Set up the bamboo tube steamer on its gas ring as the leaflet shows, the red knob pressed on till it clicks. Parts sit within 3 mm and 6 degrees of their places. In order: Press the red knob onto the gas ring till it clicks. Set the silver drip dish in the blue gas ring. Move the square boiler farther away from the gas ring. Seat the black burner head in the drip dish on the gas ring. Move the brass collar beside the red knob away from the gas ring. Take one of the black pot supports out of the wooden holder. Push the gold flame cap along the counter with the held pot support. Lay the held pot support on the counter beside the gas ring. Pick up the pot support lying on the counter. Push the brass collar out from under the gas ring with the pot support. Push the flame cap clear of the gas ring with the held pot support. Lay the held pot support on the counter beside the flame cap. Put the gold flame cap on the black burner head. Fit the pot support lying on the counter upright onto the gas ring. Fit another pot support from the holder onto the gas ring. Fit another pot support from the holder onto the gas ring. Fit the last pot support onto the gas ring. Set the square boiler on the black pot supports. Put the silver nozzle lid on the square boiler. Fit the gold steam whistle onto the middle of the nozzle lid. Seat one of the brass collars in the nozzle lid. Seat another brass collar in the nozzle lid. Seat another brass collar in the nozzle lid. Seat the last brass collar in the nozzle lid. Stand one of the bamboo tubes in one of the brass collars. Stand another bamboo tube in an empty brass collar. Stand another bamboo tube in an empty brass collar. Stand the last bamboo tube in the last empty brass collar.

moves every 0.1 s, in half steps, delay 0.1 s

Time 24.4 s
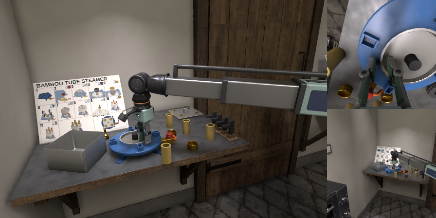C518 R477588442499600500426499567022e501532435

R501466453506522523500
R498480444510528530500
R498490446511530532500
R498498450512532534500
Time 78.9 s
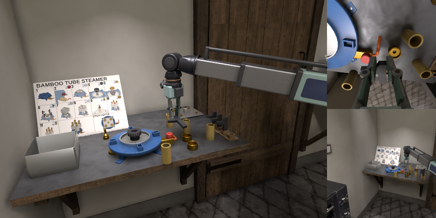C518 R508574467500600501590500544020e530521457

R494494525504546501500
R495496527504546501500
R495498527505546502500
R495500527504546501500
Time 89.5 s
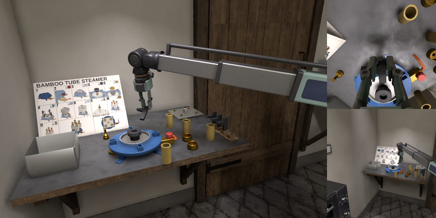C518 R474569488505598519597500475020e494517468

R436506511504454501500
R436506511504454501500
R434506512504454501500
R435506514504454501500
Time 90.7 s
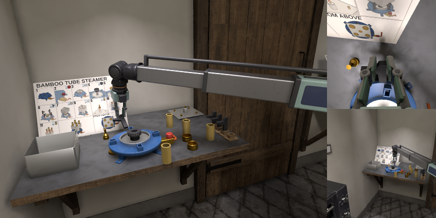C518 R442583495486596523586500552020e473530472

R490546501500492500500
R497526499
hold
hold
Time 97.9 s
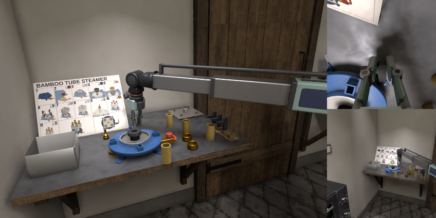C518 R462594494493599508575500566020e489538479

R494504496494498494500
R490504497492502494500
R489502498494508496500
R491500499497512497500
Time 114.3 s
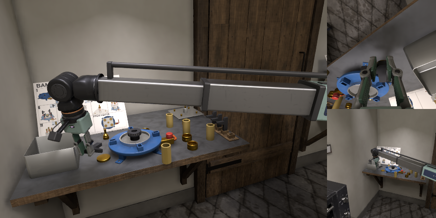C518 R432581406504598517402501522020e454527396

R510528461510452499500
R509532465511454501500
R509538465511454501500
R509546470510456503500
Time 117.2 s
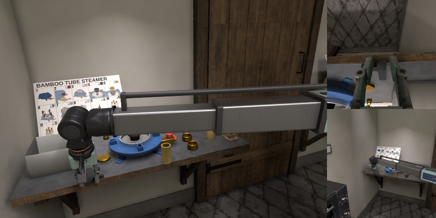C518 R435598395491596527405500468034e465544381

R503464558489532498500
R506476566486540496500
R506482566484544497539
R504486562482546498500
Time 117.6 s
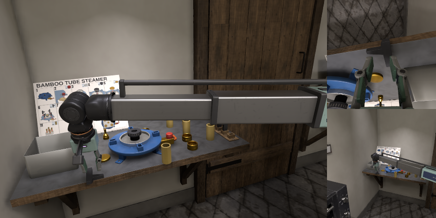C518 R436593405498598521401500489034e462538393

R504490560483546500500
R503492558484544501500
R506494559484544501500
R504494562482544504500
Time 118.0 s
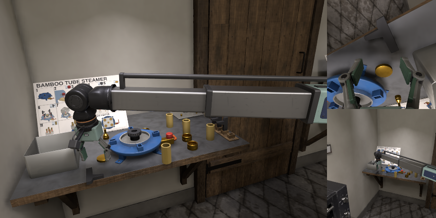C518 R436591416502599511401500516073e460536408

R504496562484542503500
R504498560487538505500
R503502552489530504500
R502508542493520504500
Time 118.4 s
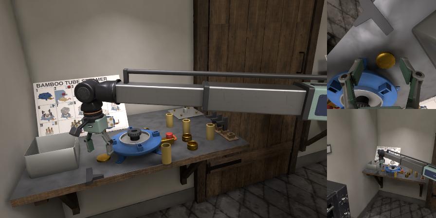C518 R437591426501600502408500539073e461535421

R501512527496512501500
hold
hold
R501500502
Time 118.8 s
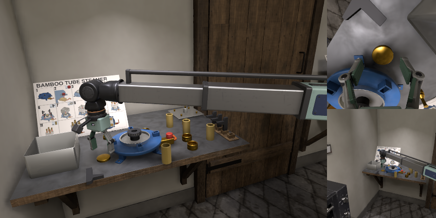C518 R437592429500600500410500544073e462536425

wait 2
R499512503
R498524505501500502500
R498534505
R499536503
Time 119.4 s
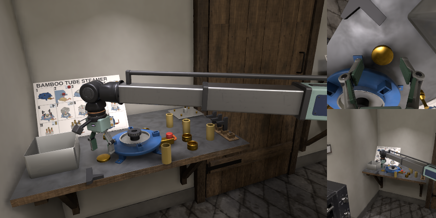C518 R437595430500600500410500544073e462539426

R498532501
R498526501
hold
R500506500
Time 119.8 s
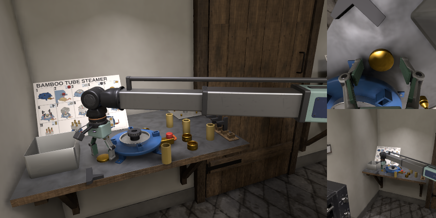C518 R437600430500600500410500544073e462543426

hold
R500500500500500500460
R500500500500500500460
R500500500500500500460
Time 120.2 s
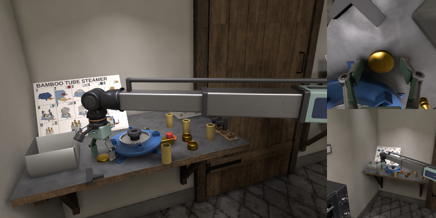C518 R437600430500600500410499544072e462544426

R500500500500500500460
R500500500500500500490
R500500500500500500490
R500500500500500500490
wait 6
R500482500
R500464500
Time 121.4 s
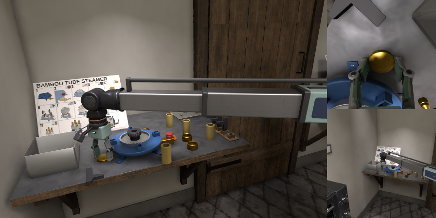C518 R437600430500600500410500544050e462544426

R503440501
R511426507
R529420524
R555420542
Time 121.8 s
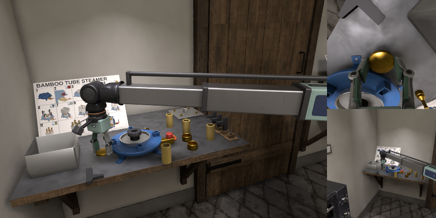C518 R437592431500600500410500544051e462536426

R575430559
R586440566
R589452569
R587462569
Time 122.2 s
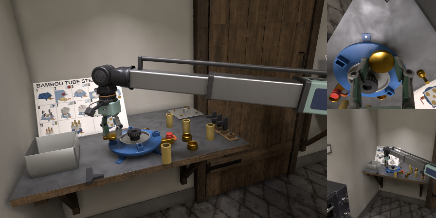C518 R448580439499600500410499544051e473525434

R578478562
R566496551
R543514534
R524522519
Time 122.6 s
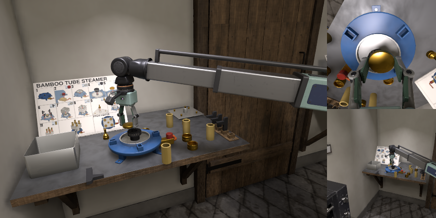C518 R464575451500600500410500544050e488522445

R509518507
hold
R500502500
hold
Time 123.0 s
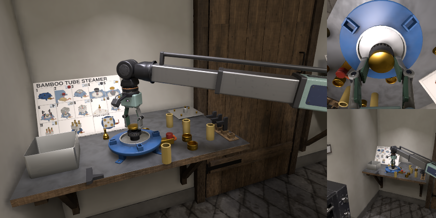C518 R465578453500600500410500544050e489524446

hold
hold
hold
R502506499
R502514499
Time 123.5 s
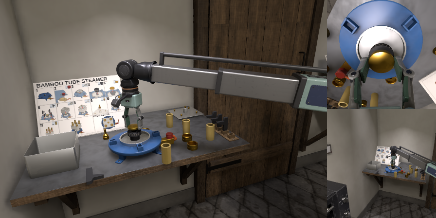C518 R465578453500600500410500544050e489525445

R500520500
R500518500
hold
R500504500
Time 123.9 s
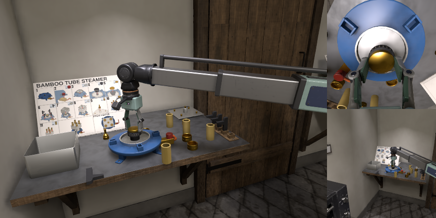C518 R465581453500600500410500544050e489527445

hold
hold
R500502500500500500516
hold
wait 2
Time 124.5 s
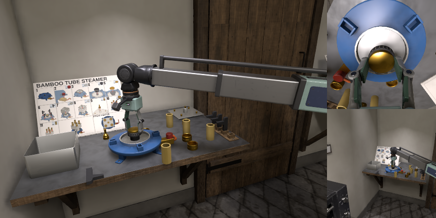C518 R465582453500600500410500544051e489527445

hold
hold
R499490498
R497472497501500504500
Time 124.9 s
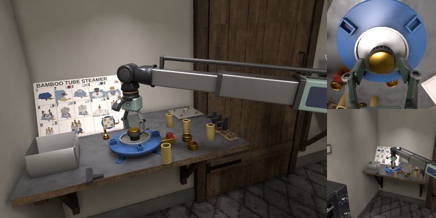C518 R465582453500600500410500544067e489527445

R489466481510496503500
R479476458523492500500
R468496439535488496500
R466510433542486494500
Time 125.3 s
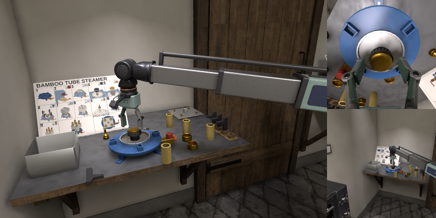C518 R463577448499600508409496541067e489524440

R467516435544484493500
R469516441545484495500
R470516443545484495500
R471514447547486496500
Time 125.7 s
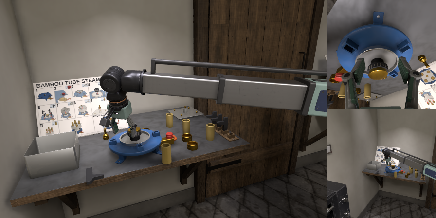C518 R457580437500594534405490530067e482528418

R474516448547486496476
R475514452547484496500
R475512453546484497500
R475514453546484497500
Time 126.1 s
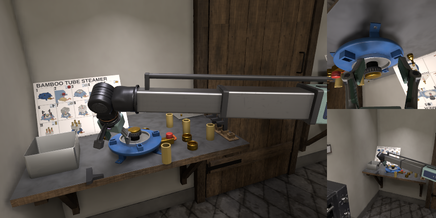C518 R453582429498581558403485518061e479536397

R473514452546484497500
R473512452546484497500
R473512452546482497500
R475512452544482498500
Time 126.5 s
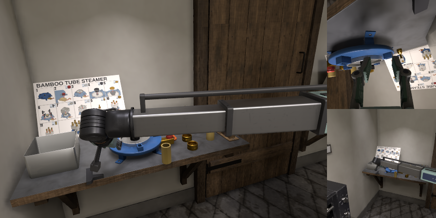C518 R448585421493563578401484504043e477547380

R474514450544482498500
R474514450544482498500
R474516448546482497500
R471516447546480499500
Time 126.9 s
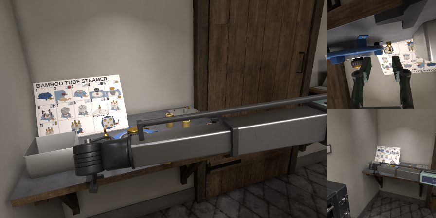C518 R443587411484537591402487488043e477564362

R470520445544480500500
R470524443544480498500
R470528443541480496500
R474532448537482496500
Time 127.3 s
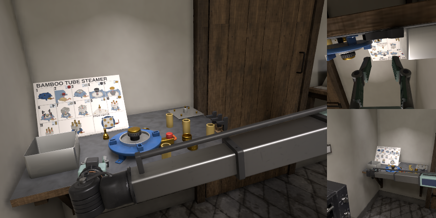C518 R438591401473513595404494473043e478580352

R479534458528486497500
R486534471518492498500
R491528486509496497500
R496516495504498499500
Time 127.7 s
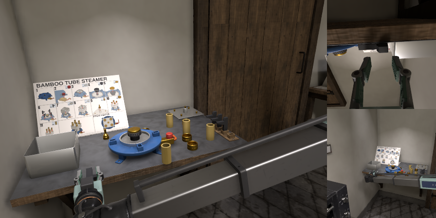C518 R435597395467500594406499467043e478591347

R499504498
hold
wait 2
R500516500
R499530498
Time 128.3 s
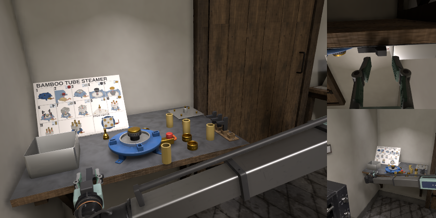C518 R435598395466500594406500466043e478592347

R499536498
R499532498
R500520500
hold
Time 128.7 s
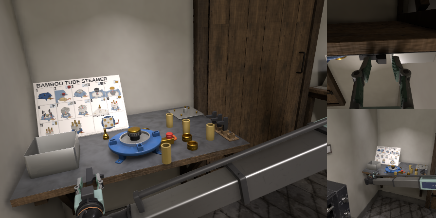C518 R435603395466500594406500466043e478598346

hold
R500500500499500498460
R500500500499500498460
R500500500500500500460
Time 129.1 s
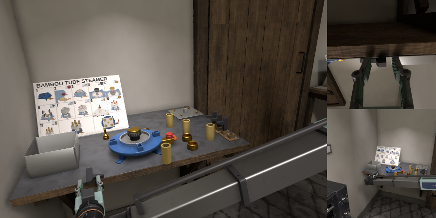C518 R435604395466500594406500466037e478598346

R500500500500500500473
hold
hold
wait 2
R500480500499500503500
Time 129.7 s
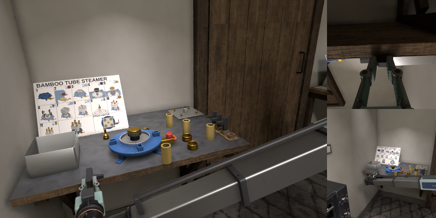C518 R435604395466500594406500466020e478598346

R500458500498500505500
R501424504495502510500
R504406511490504514500
R507404519481508517500
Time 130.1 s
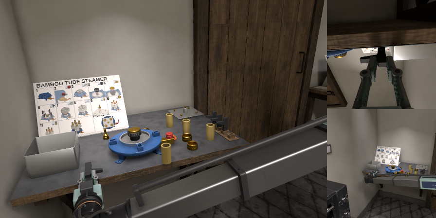C518 R435594395467502594406495467020e477588347

R510412528471512521500
R511424537467516522500
R512436542465518521500
R514446548465518521500
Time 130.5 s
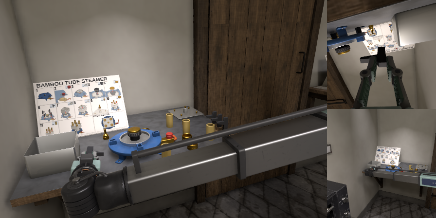C518 R436581400473514595405480476020e476572350

R516456552462518519500
R518466557464520519500
R518474557463520517500
R518480557463522515500
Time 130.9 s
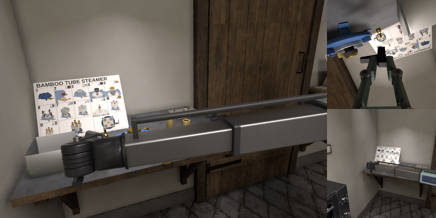C518 R439573410482535592407464496020e474553362

R518484559463522515500
R518486559463522515500
R518488559465524514500
R518488557465524514500
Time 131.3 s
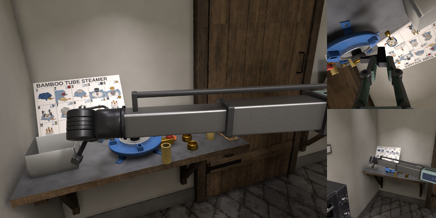C518 R442571419489552585410458514020e473544372

R518490557464524512500
R518488557463524515500
R516490558462524513500
R516490558464524512500
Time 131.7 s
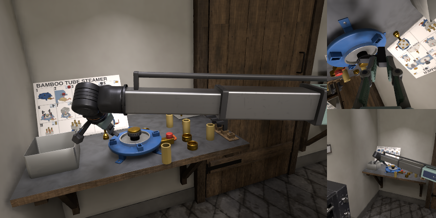C518 R445570430496569572418456537020e473533386

R518488557464526512500
R518488557464526512500
R518488559464526512500
R516488560466526512500
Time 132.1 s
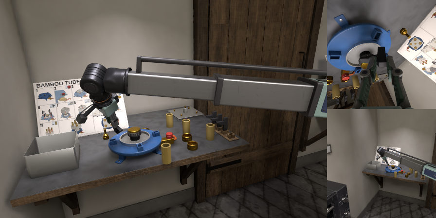C518 R448568440500583556428461558020e473524404

R517488562465526510500
R518486564465526510500
R518486566463526511500
R519486567463528511500
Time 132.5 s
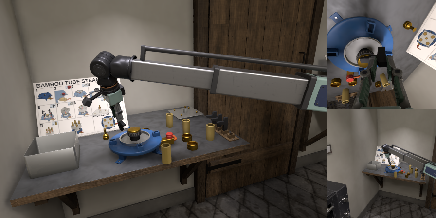C518 R452566452501594534443473578020e475516428

R520488571465528510500
R522488577465528508500
R523492579467526507500
R522500575468524507500
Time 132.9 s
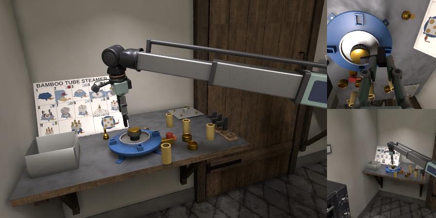C518 R455564465500599513458488590020e479512450

R518510566474520505500
R514522546483514500500
R507526527490508497500
R504520511
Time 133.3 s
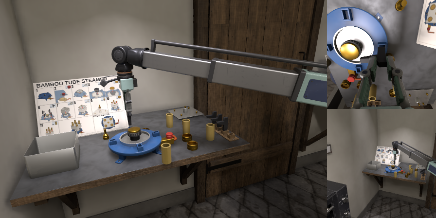C518 R458566474499600501467499594020e481513463

hold
hold
hold
R497508499
R497518497503498501500
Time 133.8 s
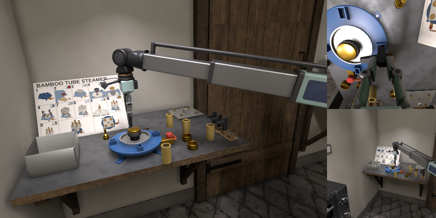C518 R458568474500600500468500595020e481515465

R497524497
R499526498
R500524500
R500522500
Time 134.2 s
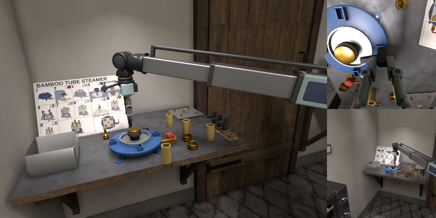C518 R458573474500600501467499594020e481520464

R500514500
hold
hold
R500504500500500500516
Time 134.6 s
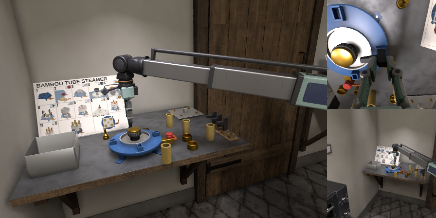C518 R458575474500600501467499594020e481521464

hold
hold
hold
hold
hold
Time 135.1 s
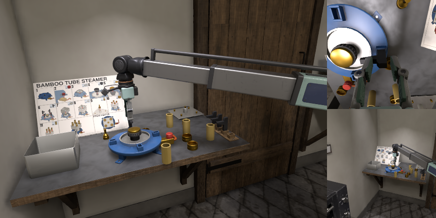C518 R458575474500600501467499594036e481521464

R500496500
R500480500
R506462500
R537458508499500498500
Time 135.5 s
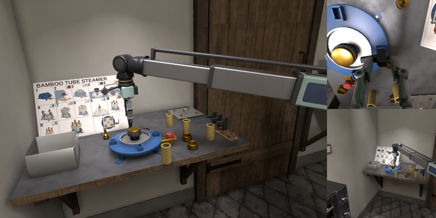C518 R458572474500600501467499594036e481519464

R574466517
R608482524501500496500
R624494527502500495500
R631500529502500493500
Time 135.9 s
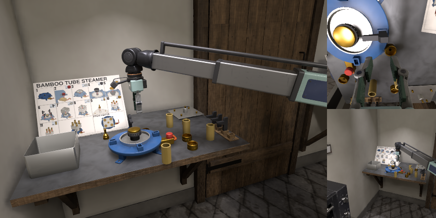C518 R473568477502600502467499594036e495515467

R631502531502500493490
R631504531502500493500
R631506531502500493500
R631506529501500491500
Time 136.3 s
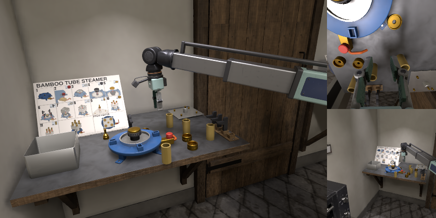C518 R493569482505600503467499594031e510516469

R631506529501500491500
R631506529503500490500
R631506529504500492500
R633506530504500492500
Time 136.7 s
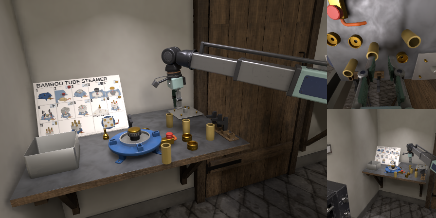C518 R516570487509599504467500594026e530517473

R631506531502500493500
R631508529502500493500
R626510528502500493500
R612512525
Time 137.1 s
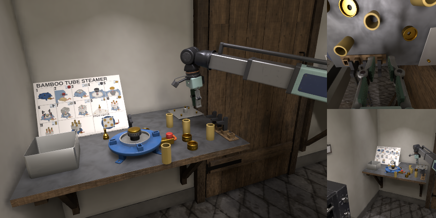C518 R539571492513599505467500594026e549519475

R596514522501500496500
R569516516
R546516510
R523512507501500497500
